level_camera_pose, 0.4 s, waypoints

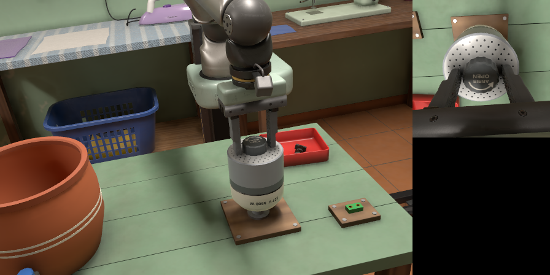R 50 376 667, 0 100 0, -97 0 -23, 55. Camera 551, -5 47 88, 99 10 0
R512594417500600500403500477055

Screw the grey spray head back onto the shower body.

R512594417500600500401500485026
